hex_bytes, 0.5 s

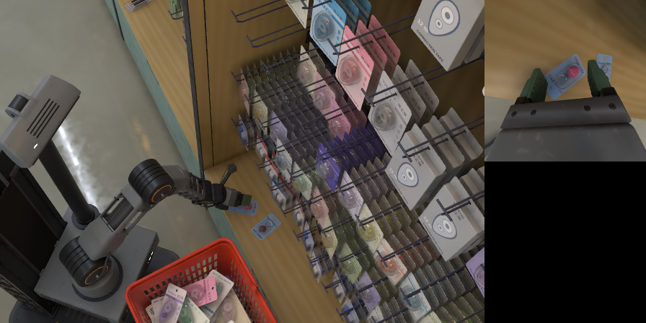R 23 1901 814, 66 71 22, 71 -50 -50, 70. Camera 1949, 2 89 45, 100 -2 0

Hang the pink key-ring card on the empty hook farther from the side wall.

7E57D57F3A1A7E43CE422
